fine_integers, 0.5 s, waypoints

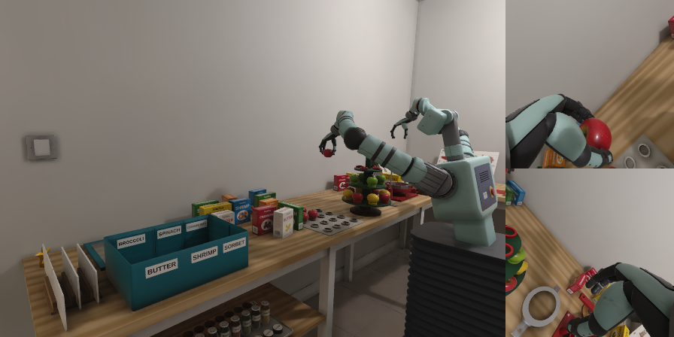R 455 -299 413, 0 0 -100, 100 0 0, 51, tips 12 7 104, 18 71 105, 4 71 105. L 628 134 334, 0 0 -100, -100 0 0, 45, tips 13 -8 105, 18 -64 105, 3 -66 105. Base. Camera -306 1463 479, 75 -64 -15, -65 -76 1
45475,-29925,41281,22154,22240,0,5134,1240,716,10433,1796,7126,10530,353,7094,10496,62845,13412,33354,-22240,22138,1,4505,1296,-775,10451,1781,-6440,10534,334,-6641,10533,0,0,0

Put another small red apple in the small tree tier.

45457,-29974,41277,22151,22241,7,5151,1249,644,10432,1792,7145,10530,280,7095,10490,56937,1990,39509,-22241,22137,4,3013,1307,-1974,10357,1755,-5777,10443,357,-6163,10450,-3,-6,-5
